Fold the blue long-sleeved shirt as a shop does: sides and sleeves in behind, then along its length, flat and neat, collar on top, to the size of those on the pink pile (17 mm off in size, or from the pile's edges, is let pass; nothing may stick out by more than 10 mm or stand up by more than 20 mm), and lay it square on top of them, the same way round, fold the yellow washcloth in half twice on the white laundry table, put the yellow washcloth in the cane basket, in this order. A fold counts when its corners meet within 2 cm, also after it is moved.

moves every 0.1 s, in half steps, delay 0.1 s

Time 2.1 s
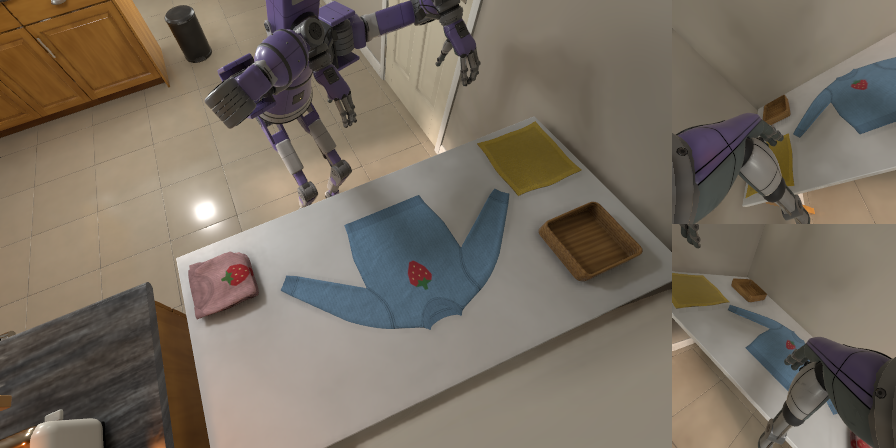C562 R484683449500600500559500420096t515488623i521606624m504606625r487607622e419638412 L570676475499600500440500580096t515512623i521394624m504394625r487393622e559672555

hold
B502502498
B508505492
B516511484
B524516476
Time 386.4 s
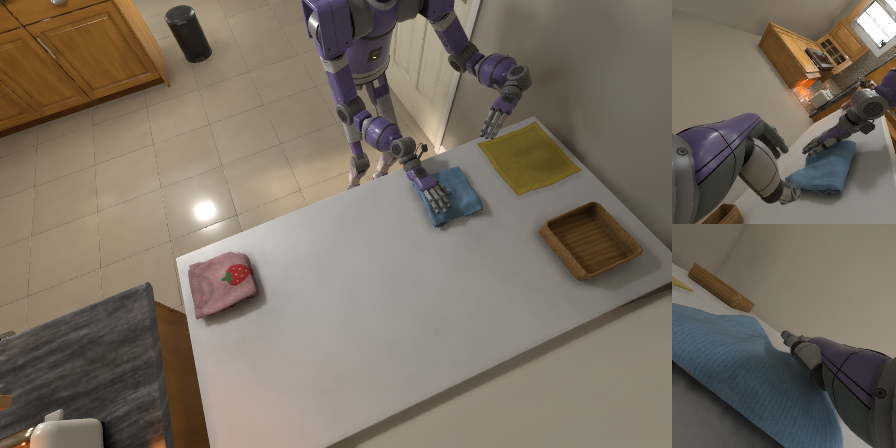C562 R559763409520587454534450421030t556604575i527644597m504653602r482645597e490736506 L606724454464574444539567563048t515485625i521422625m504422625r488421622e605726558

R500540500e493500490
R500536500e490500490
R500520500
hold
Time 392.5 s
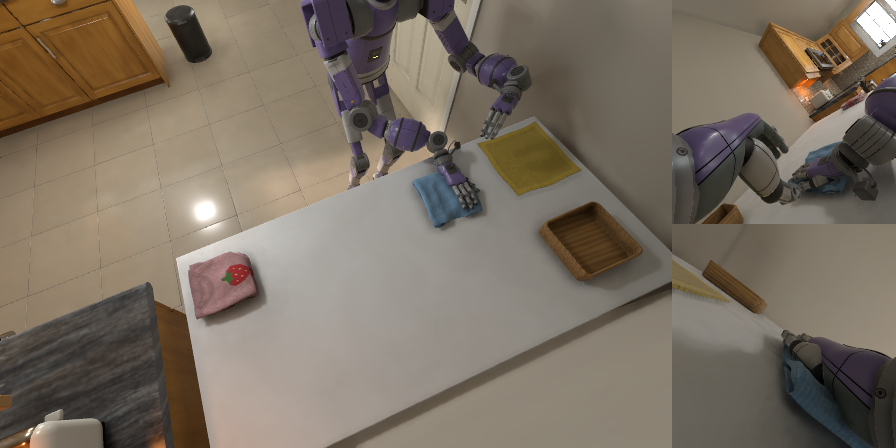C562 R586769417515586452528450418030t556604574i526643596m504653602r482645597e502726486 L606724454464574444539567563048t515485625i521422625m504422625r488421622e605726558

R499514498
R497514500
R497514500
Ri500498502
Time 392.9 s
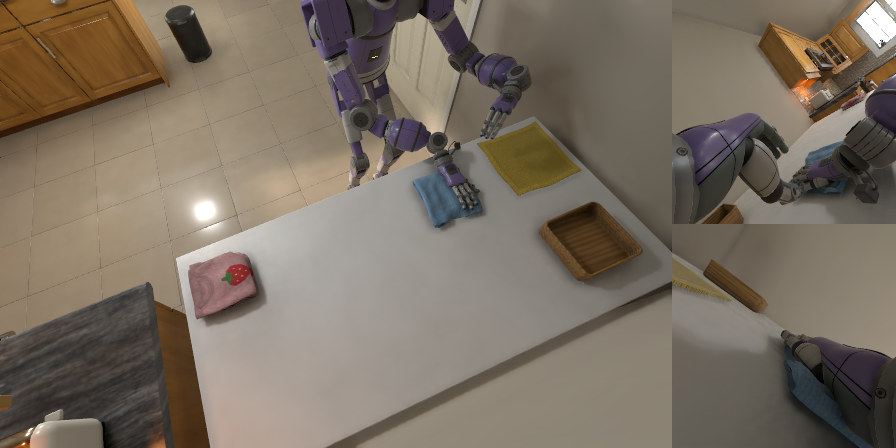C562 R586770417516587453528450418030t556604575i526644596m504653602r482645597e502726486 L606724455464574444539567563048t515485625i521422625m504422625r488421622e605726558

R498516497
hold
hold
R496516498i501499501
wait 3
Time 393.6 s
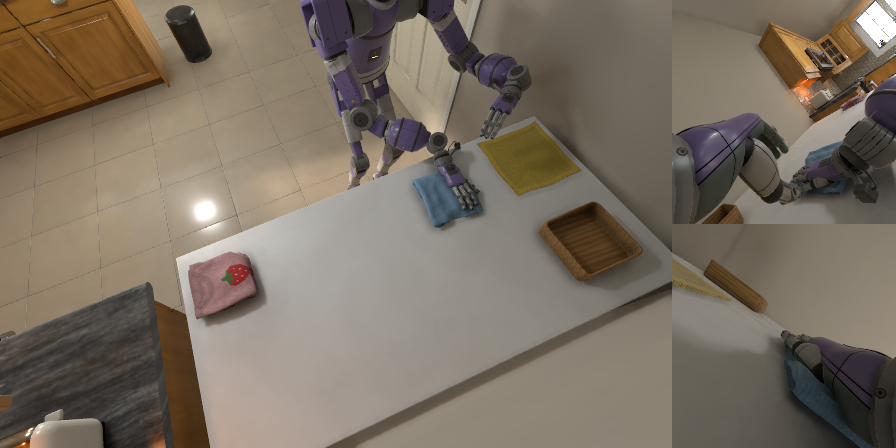C562 R586770417516587453528450418030t556604575i527644596m504653602r482645597e502725486 L605724455464574444539567563048t515485625i521422625m504422625r488421622e605726558

Rt500500499
Ri500498502
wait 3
Rt500500501
Ri499499502
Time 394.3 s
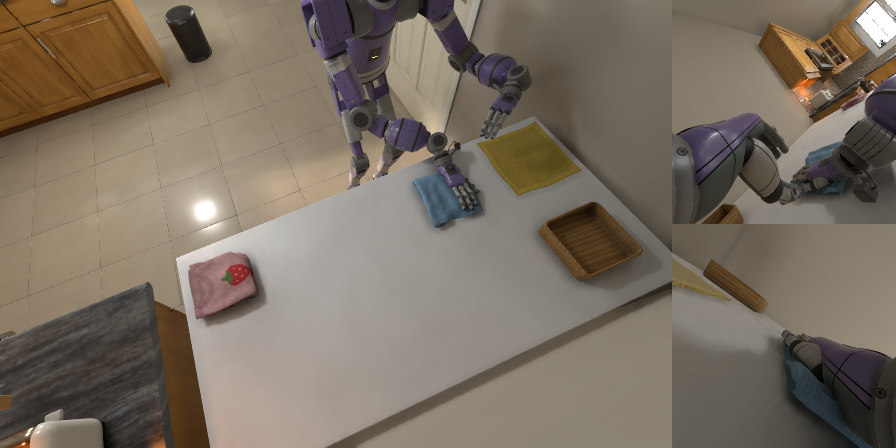C562 R586770417516587453528450418029t556604574i527643597m504653602r482645597e502725486 L605724455464574444539567563048t515485625i521422625m504422625r488421622e605726558

R497514500
R497510500
R496508498t501500500
R496508498
R497506500i500499501
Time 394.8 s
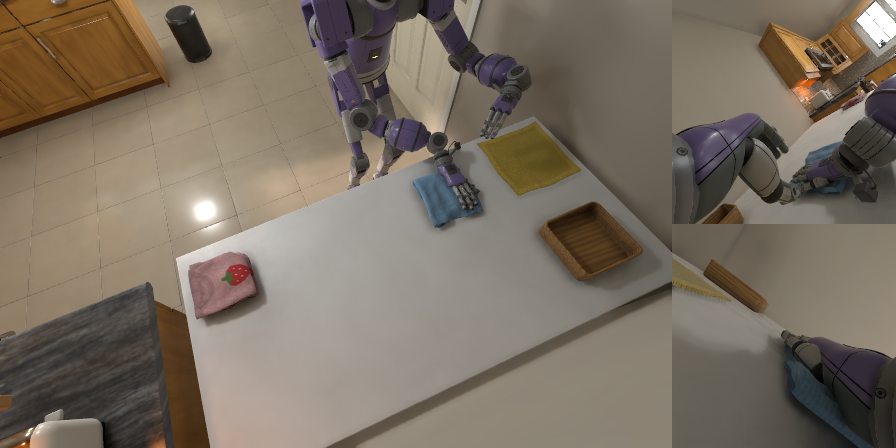C562 R586769417515587453528450418030t557603574i526643597m504653602r482645597e502726486 L606724455464574444539567563048t515485625i521422625m504422625r488421622e605726558

hold
R495508504
R494506509t498501500
R492506513
R491508517
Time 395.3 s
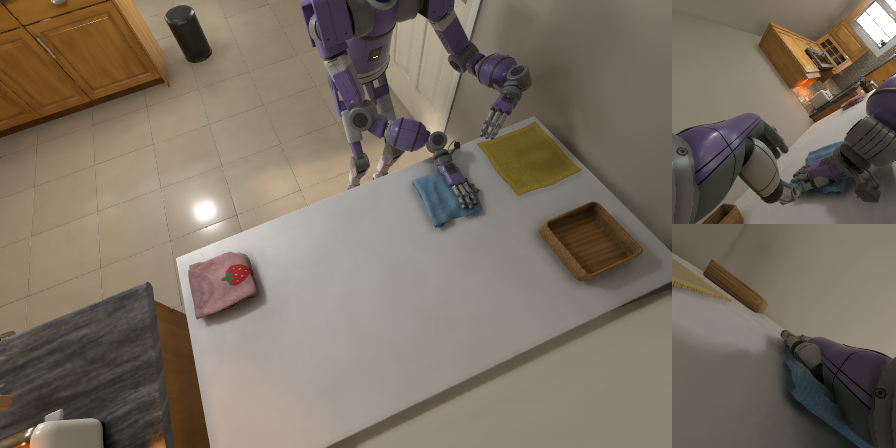C562 R586769418515587453528450418030t556604574i527643597m504653602r482645597e501727487 L606724454464574444539567563048t515485625i521422625m504422625r488421622e605726558

R490508520498498501500t501500500
R490506523
R488508524499498498500i500499500
R487508525499498498500t499500500
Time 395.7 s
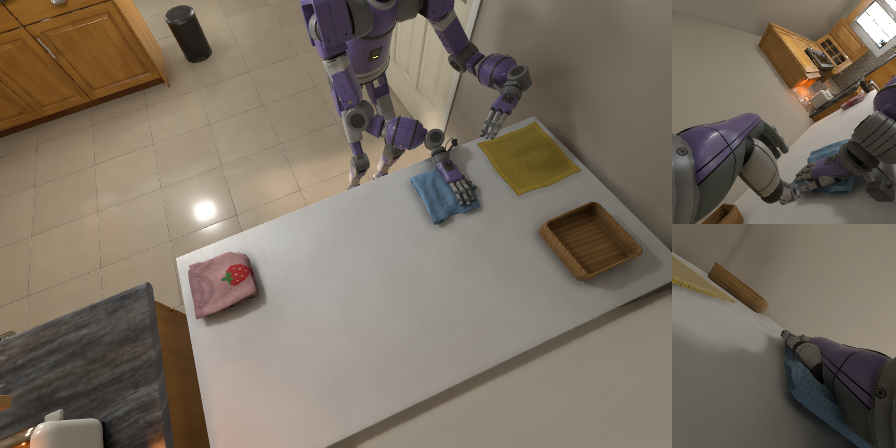C562 R584769423516587453530450419030t557603574i527643597m504653602r482645597e497729489 L606724454464574444539567563048t515485625i521422625m504422625r488421622e605726558

R485508527498498501500
R486508528498498501500t498500500
R487508530498496501500i500500501
R487508530
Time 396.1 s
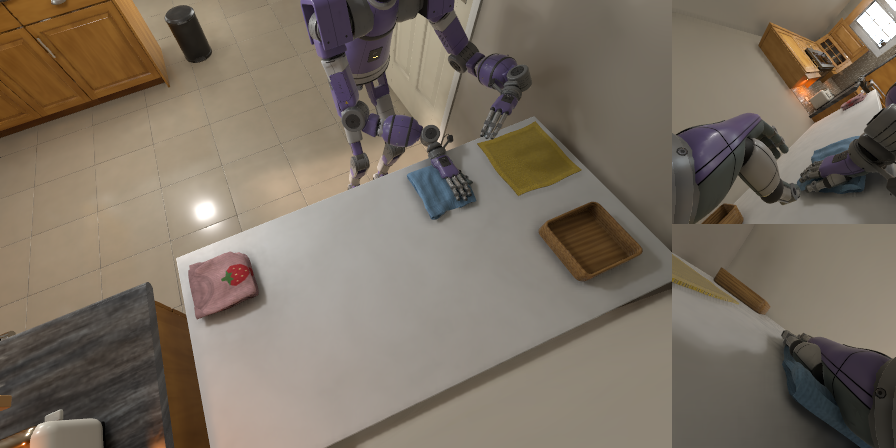C562 R581769429517587453532450419029t554604574i527643596m504653602r482645597e492732492 L606724454464574444539567563048t515485625i521422625m504422625r488421622e605726558

R486508531499498498500
R486506531499498498500
R486508531498498501500
R486508528498496501500t501500500
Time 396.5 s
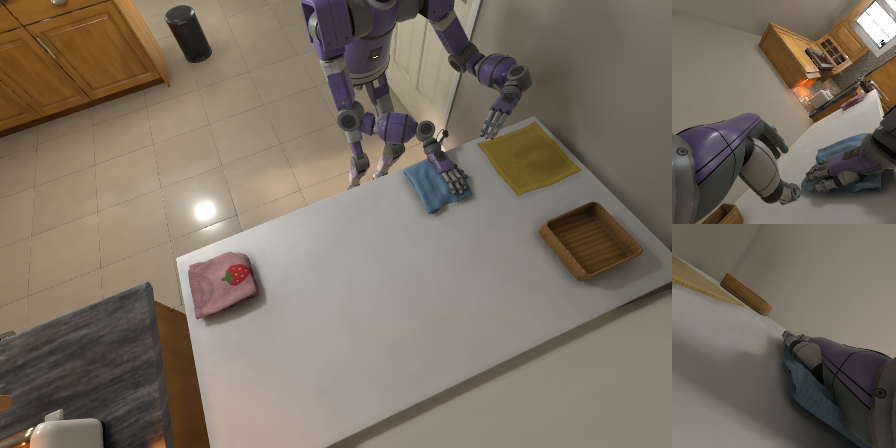C562 R579769434518587454532450419030t554604574i527644596m504653602r482645597e488734495 L606724454464574444539567563048t515485625i521422625m504422625r488421622e605726558

R488508527
R488508527497498500500
R488506527t501500500i500499502
R487508525498498501500
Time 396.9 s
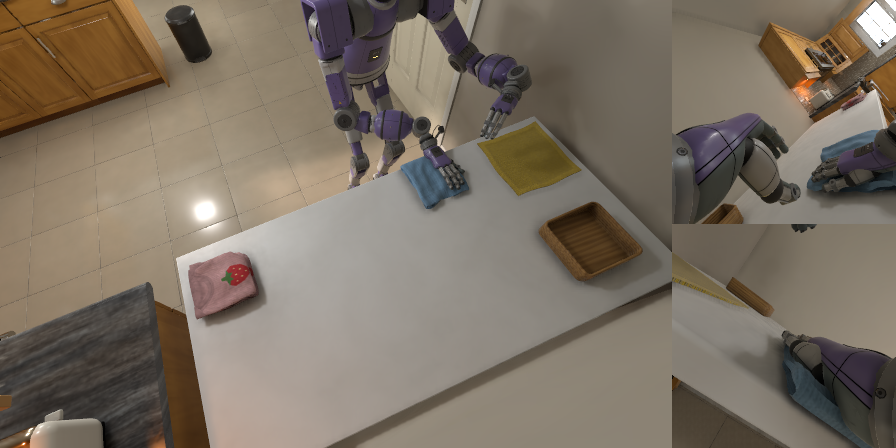C562 R577769440519587454534450420030t555604574i527644596m504653602r482645597e484736498 L606724454464574444539567563048t515485625i521422625m504422625r488421622e605726558

R490508523
R490506520497498500500
R492506516
R494508515i500499501
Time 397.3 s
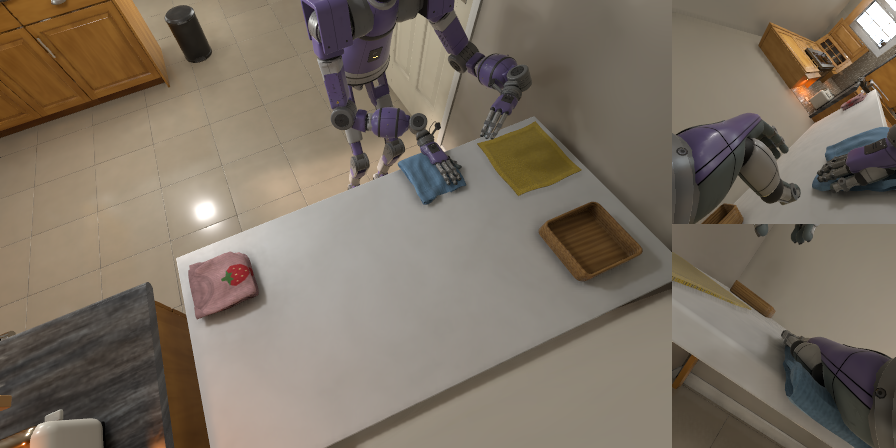C562 R575769444520586454535450421030t556604574i527644597m504653602r482645597e482736500 L606724454464574444539567563048t515485625i521422625m504422625r488421622e605726558

R494508509i500499500
hold
Ri500499500
R497508502i500499499
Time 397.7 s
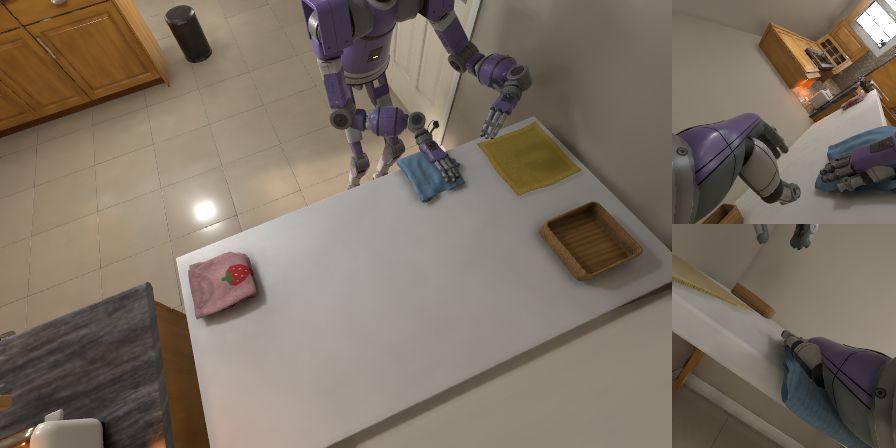C562 R574769445520586453535449421029t556604574i527642599m504653602r482645597e481737501 L606724454464574444539567563048t515485625i521422625m504422625r488421622e605726558

Ri500499499
Ri500500497
Ri500501496
Ri500503492
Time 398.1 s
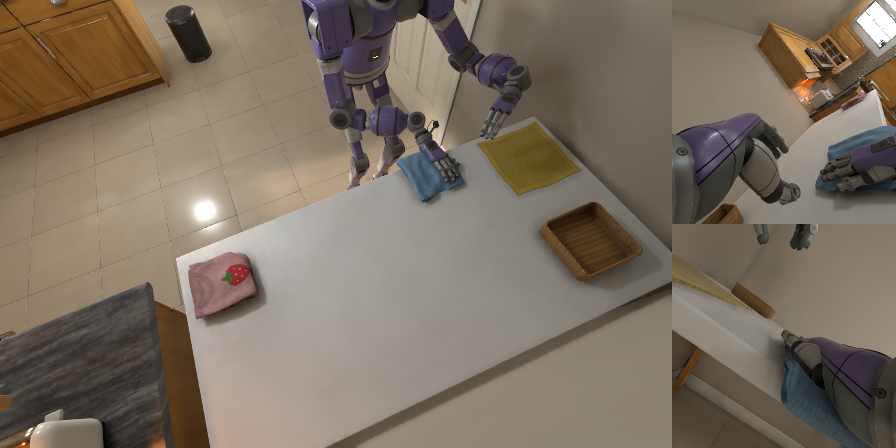C562 R574769446520586454535450421029t556604574i527643596m504653602r482645597e481737501 L606724454464574444539567563048t515485625i521422625m504422625r488421622e605726558

hold
Rt499500500i500504495
Ri500500502
Ri500498506
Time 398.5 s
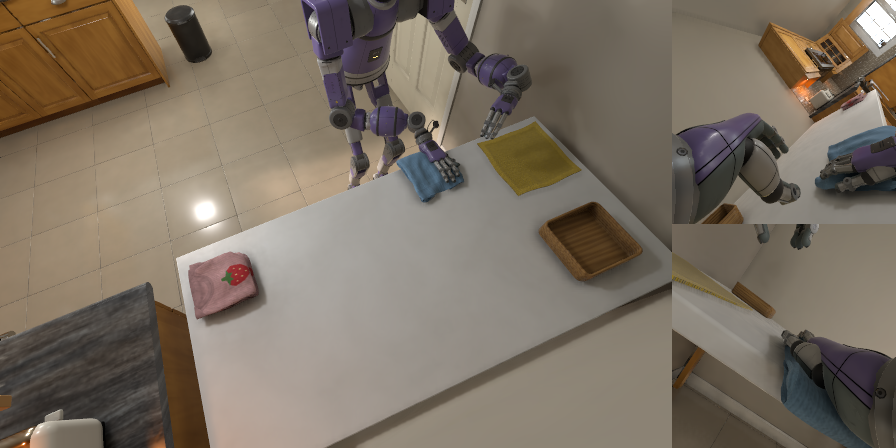C562 R574769446519587454535450421031t554604574i527646591m504653602r482645597e481737501 L606724454464574444539567563048t515485625i521422625m504422625r488421622e605726558

hold
hold
Rt501499500i500498503
Ri500498502
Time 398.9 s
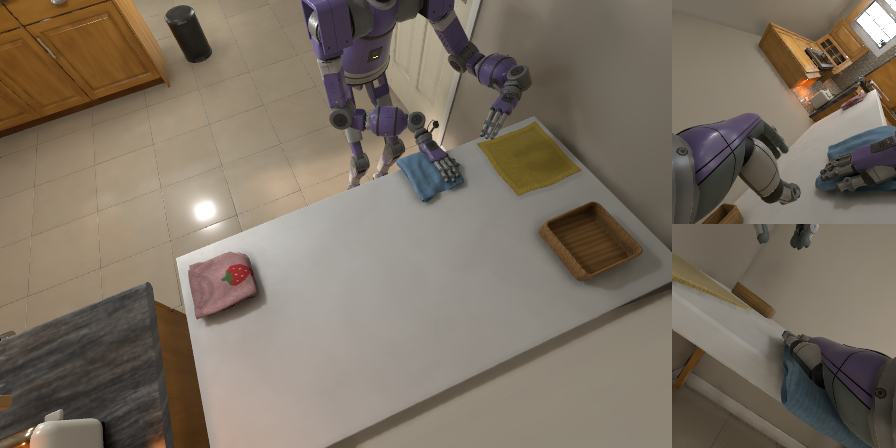C562 R574769446520586454535450421030t555604574i527644597m504653602r482645597e481737501 L606724454464574444539567563048t515485625i521422625m504422625r488421622e605726558

Ri500498502
Rt499500500
Rt497501500
Rt495502500
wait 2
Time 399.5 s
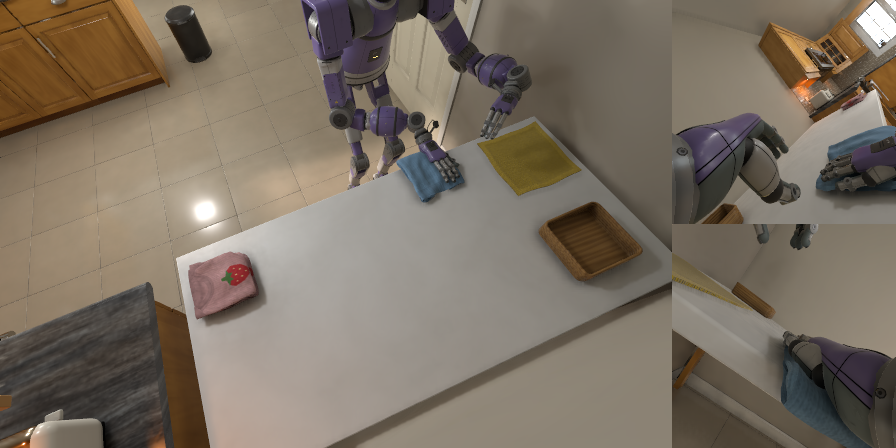C562 R574769446520586454535450421029t551605574i527643597m504653602r482645597e481737501 L606724454464574444539567563048t515485625i521422625m504422625r488421622e605726558

hold
R499506498500500500500
hold
Ri499499501
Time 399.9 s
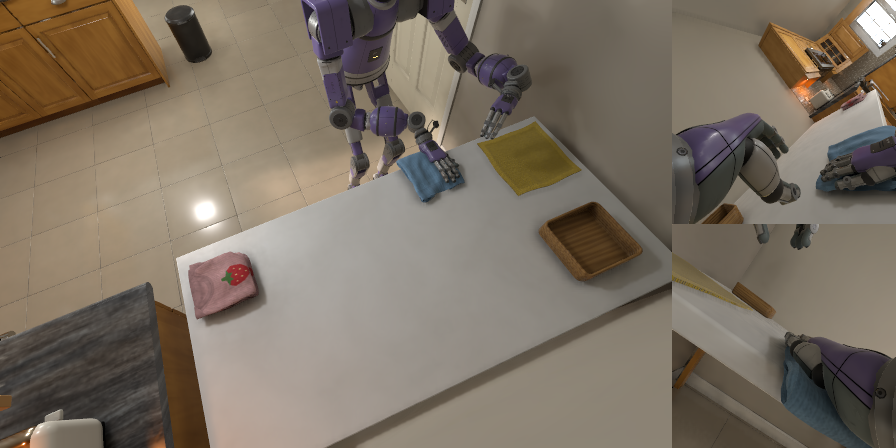C562 R574769446520587454535450421028t550605574i527643597m504653602r482645597e481737501 L606724455464574444539567563048t515485625i521422625m504422625r488421622e605726558

R497506500498500501500
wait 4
Ri500500501
hold
hold
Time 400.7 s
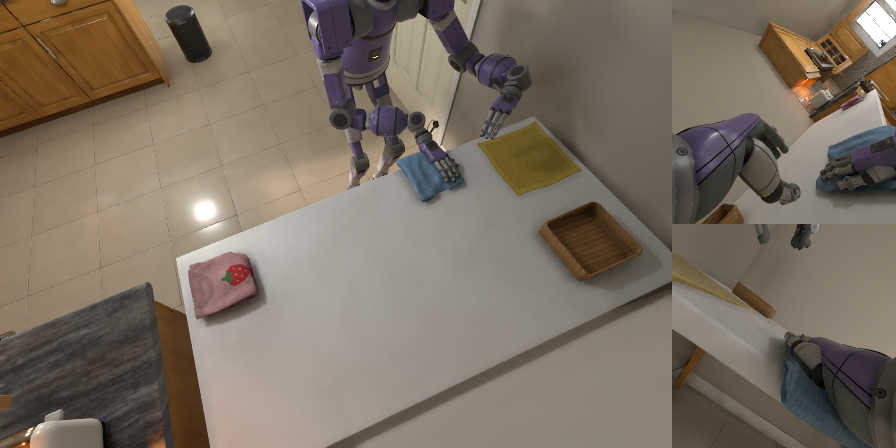C562 R574769446520587454536450421028t550605574i526644597m504653602r482645597e481737501 L606724454464574444539567563048t515485625i521422625m504422625r488421622e605726558

hold
Ri500499501
hold
Ri501499500
Ri500499499
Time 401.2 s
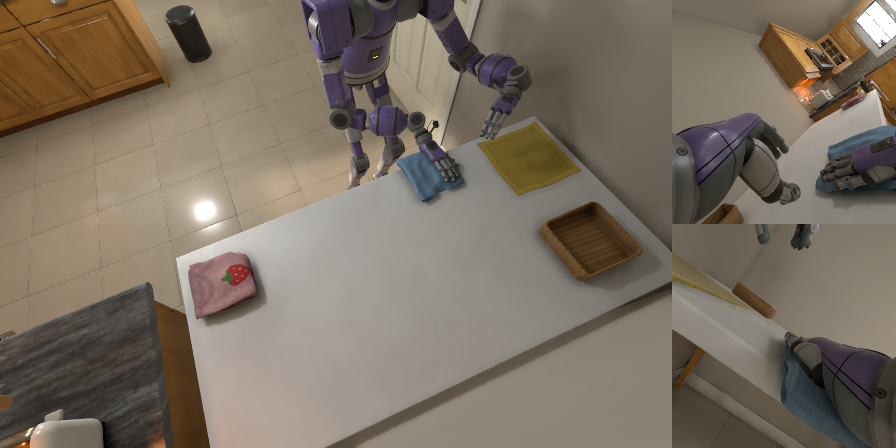C562 R574769446520586454536450421028t550605574i527642599m504653602r482645597e481737501 L606724454464574444539567563048t515485625i521422625m504422625r488421622e605726558

Ri500499499
Ri500499499
Ri500499498
Ri500500497
Ri501503493
hold
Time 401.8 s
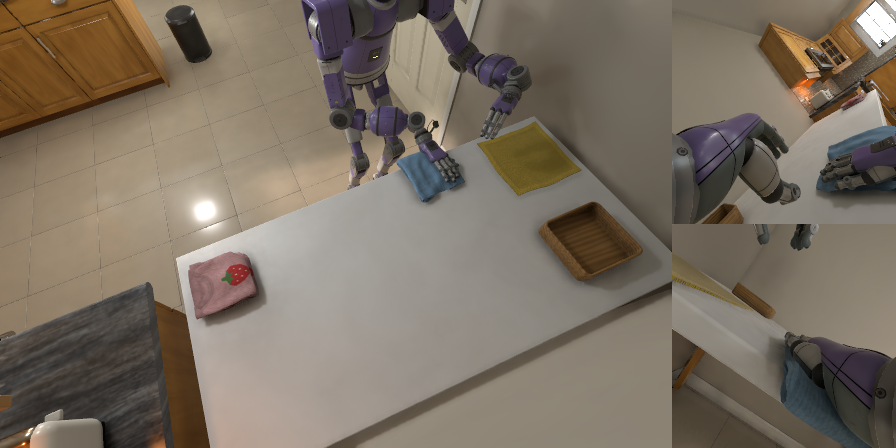C562 R574769446520586454536450421027t550605574i527642597m504653602r482645597e481737501 L606724454464574444539567563048t515485625i521422625m504422625r488421622e605726558

Ri500503496
Ri500502498
Ri500502500
Ri500501501
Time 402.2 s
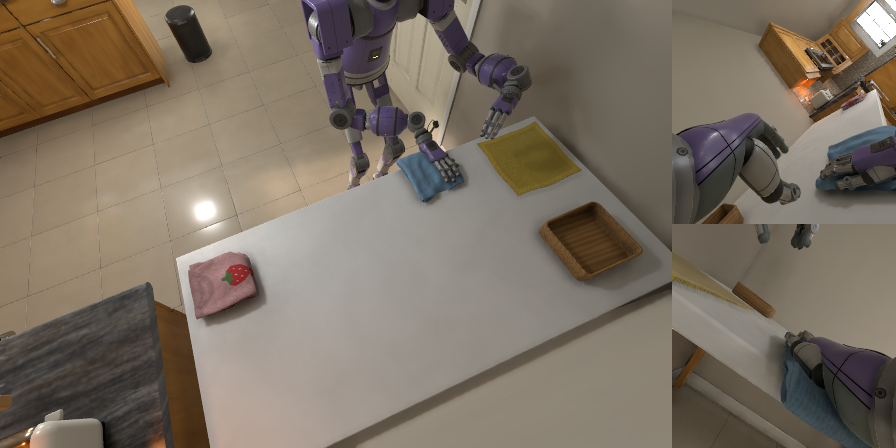C562 R574769446519587454536450421030t550605574i527647591m504653602r482645597e481737501 L606724454464574444539567563048t515485625i521422625m504422625r488421622e605726558

Ri500498504
Ri499496506
hold
Ri499497504
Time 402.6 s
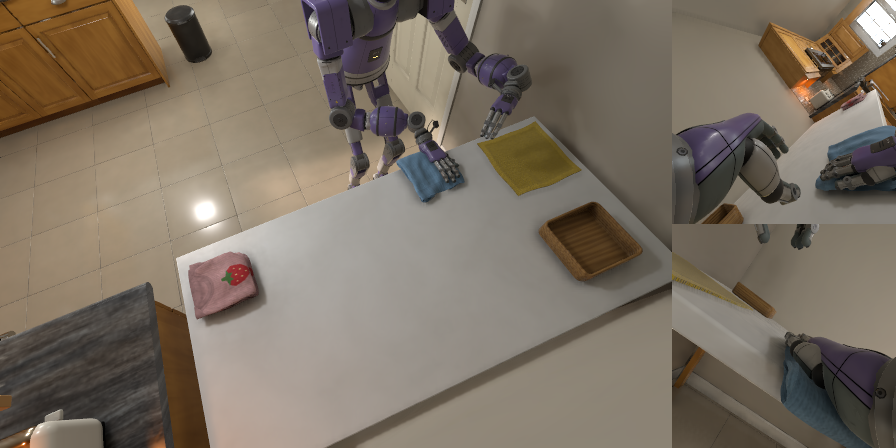C562 R574769446519587454536450421029t550605574i527645595m504653602r482645597e481737501 L606724454464574444539567563048t515485625i521422625m504422625r488421622e605726558

hold
Rt500500501i500498502
hold
Rt501500500
Rt501499500
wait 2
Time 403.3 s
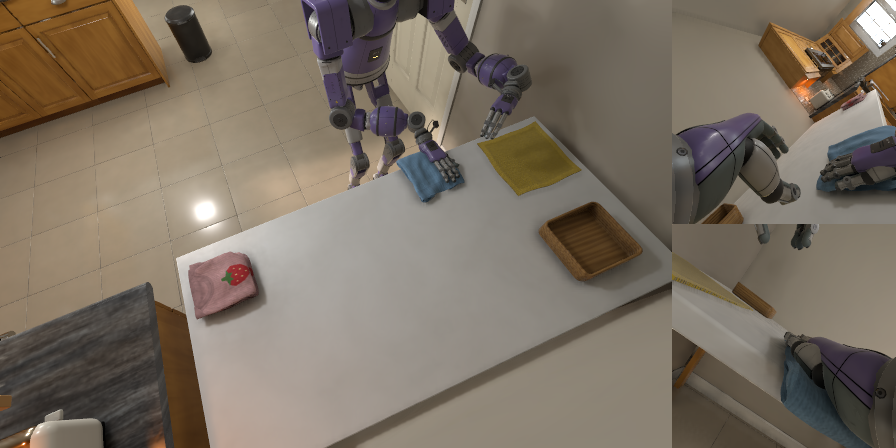C562 R574769446520587454536450421029t551605575i527643597m504653602r482645597e481737501 L606724454464574444539567563048t515485625i521422625m504422625r488421622e605726558

Rt499500500
Rt500500499
Ri499499500
hold
Rt501500500
hold
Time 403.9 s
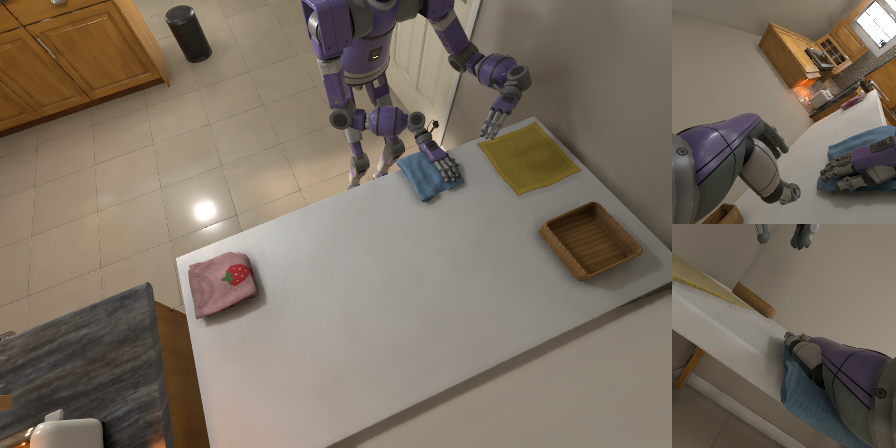C562 R574769446520587454536450421028t551605574i527643597m504653602r482645597e481737501 L606724454464574444539567563048t515485625i521422625m504422625r488421622e605726558

hold
Ri500499501
Ri500499502
hold
Ri500500501
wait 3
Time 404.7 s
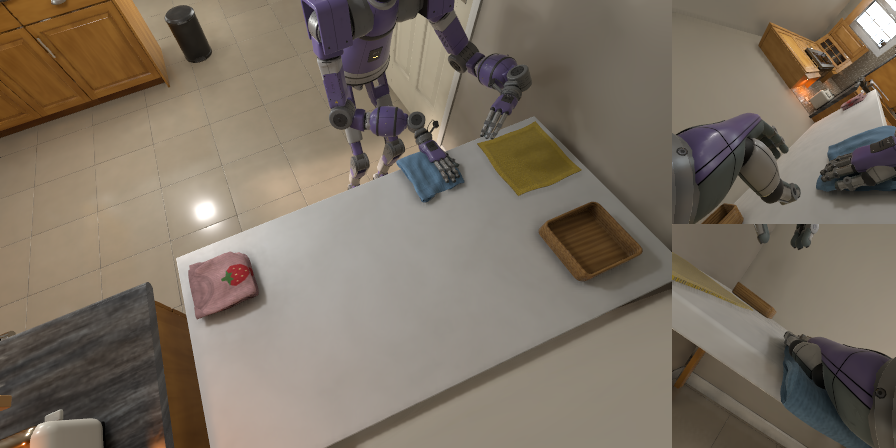C562 R574769446519587454536450421029t551605574i527643597m504653602r482645597e481737501 L606724454464574444539567563048t515485625i521422625m504422625r488421622e605726558

Ri499499501
hold
hold
hold
hold
hold
Rt500500501
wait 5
Rt500500499i501500500
hold
hold
Rt499501500i500500501
Rt498501500i499500501
Rt499501500
Rt500499500i499500500
